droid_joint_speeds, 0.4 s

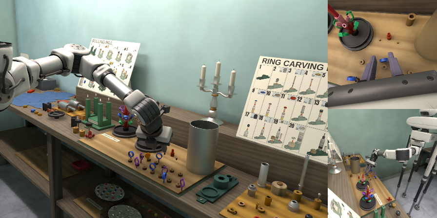R joints -23 99 107 123 127 91 59, 704 -193 68, 62 18 -76, 28 -96 0, 29. Torso joints 679. Camera -34 -705 461, 80 54 -27, 58 -81 7

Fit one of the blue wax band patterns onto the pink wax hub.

[0.01, -0.03, 0.05, -0.01, 0.05, -0.02, -0.02, 0.74, 0.000]
